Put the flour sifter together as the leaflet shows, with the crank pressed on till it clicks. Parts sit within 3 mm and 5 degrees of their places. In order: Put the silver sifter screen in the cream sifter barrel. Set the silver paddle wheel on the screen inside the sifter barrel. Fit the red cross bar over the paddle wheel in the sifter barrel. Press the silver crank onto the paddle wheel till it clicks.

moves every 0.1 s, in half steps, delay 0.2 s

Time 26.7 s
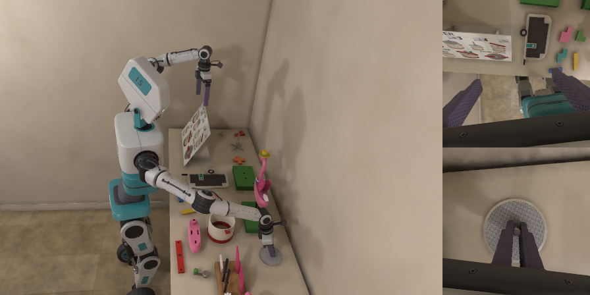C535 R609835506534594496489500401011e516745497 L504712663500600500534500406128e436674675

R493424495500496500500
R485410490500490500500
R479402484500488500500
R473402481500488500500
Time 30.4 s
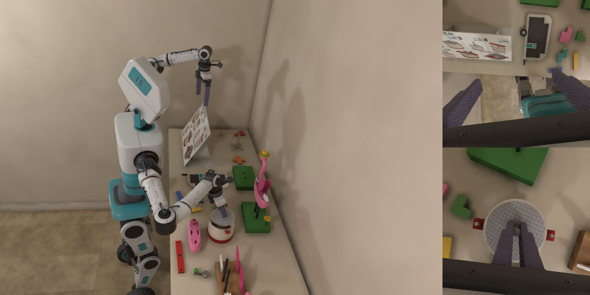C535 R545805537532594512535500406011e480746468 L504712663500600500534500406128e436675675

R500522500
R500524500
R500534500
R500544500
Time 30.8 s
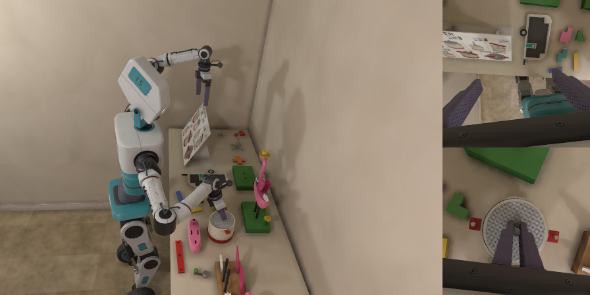C535 R545810537532594512535500406011e480746468 L504712663500600500534500406128e436675675

R500552500
R500554500
R500550500
R500542500
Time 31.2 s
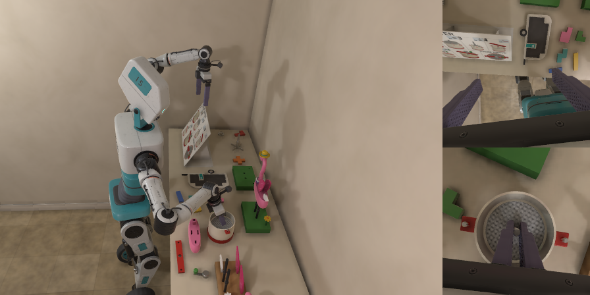C535 R545820537532594512535500406011e481746468 L504712663500600500534500406128e436675675

R500532500
R500522500
hold
R497504499501500502500
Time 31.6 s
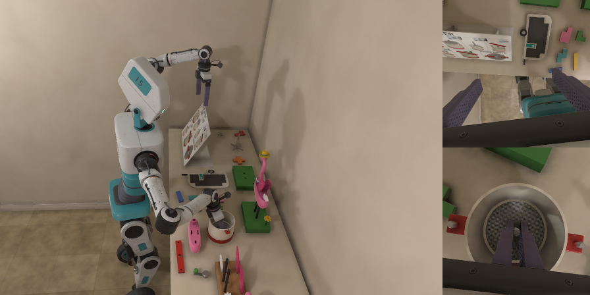C535 R546829537532594512535500406011e483746469 L504712663500600500534500406128e436675675

hold
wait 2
R497504499500500500527
hold
hold
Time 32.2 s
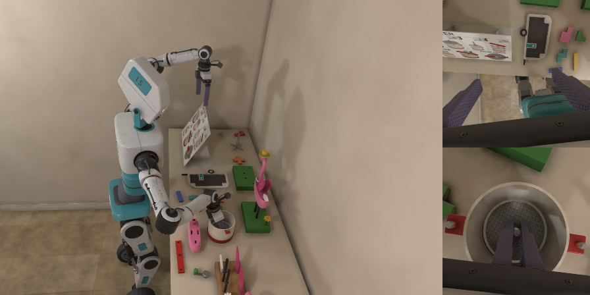C535 R545830537532594512535500406011e483746469 L504712663500600500534500406128e436675675

hold
hold
hold
hold
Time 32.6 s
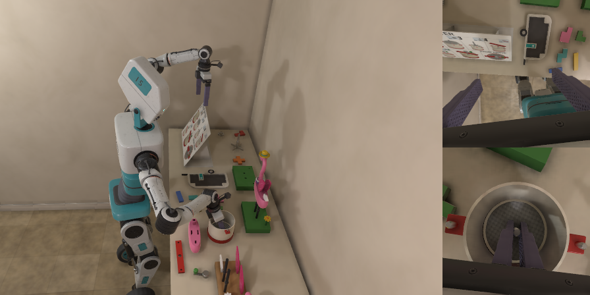C535 R545829537532594512535500406011e483746469 L504712663500600500534500406128e436675675

hold
hold
hold
R500478500
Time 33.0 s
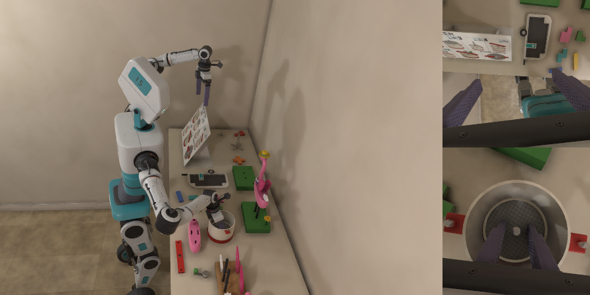C535 R545830537532594512535500406038e483746469 L504712663500600500534500406128e436675675

R500452500
R500428500
R500416500500500500524
R500416500
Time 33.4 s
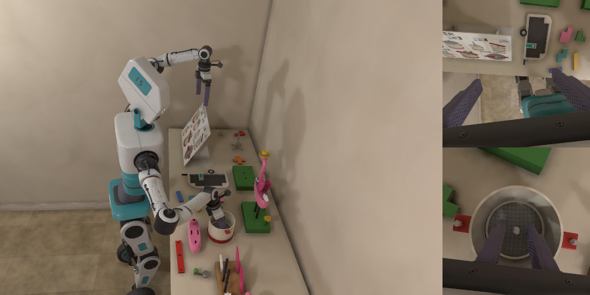C535 R545823537532594512535500406038e482746468 L504712663500600500534500406128e436675675

R500424500498504504500
R496438498496516516500
R495450496493528527500
R491454496492536535500
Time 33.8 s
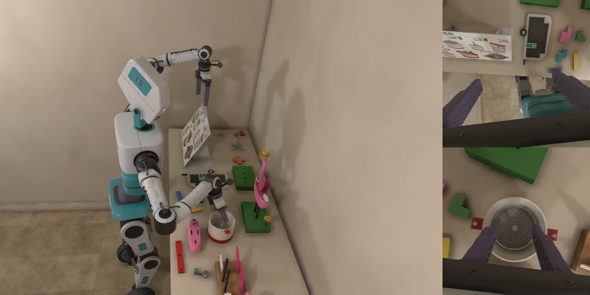C535 R545806537531595511532500405062e481746468 L504712663500600500534500406128e436675675

R489452497494538538500
R492460498495532531500e547466533
R496474500496522521500e529472522
R497488499499510510500
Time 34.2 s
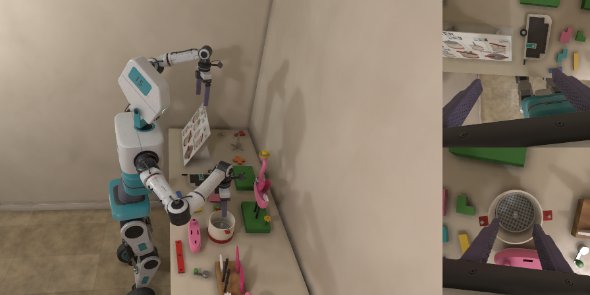C535 R543795536507600501507501400062e493739474 L504712663500600500534500406128e436675675

hold
hold
R500500500500500500500
hold
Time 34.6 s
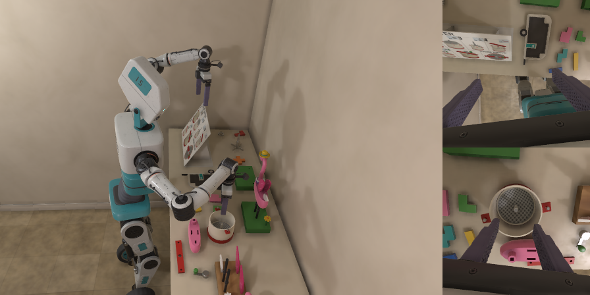C535 R542793536500600500500500400062e497735477 L504712663500600500534500406128e436675675

B500500493
B500500480
L501500497 B500500466
R500502496 B500500454
B500500444
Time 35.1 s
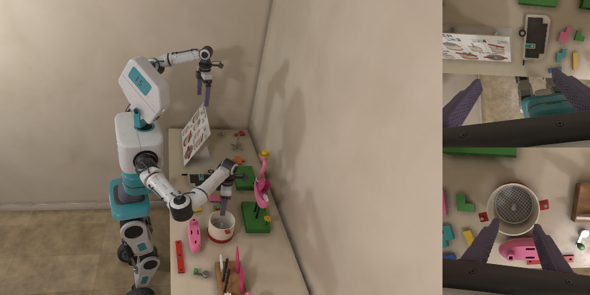C535 R541793533500600500497500400062e494735475 L506712661500600500532500405128e438675675

R499500498 B500500435
L502500499 B500500429
B500500427
B500500427
